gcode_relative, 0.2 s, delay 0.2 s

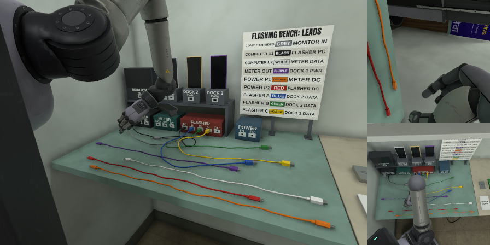R 342 -163 124, 39 57 -72, -82 57 0, 14, tips 12 21 104, 12 57 105, 6 36 62, -8 34 55. Base. Camera -330 -268 362, 94 -13 -33, -16 -99 -5

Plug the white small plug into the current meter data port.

G91 G1 X0.6 Y-0.3 Z-21.5 A0.0 B0.0 C0.0 S13.5
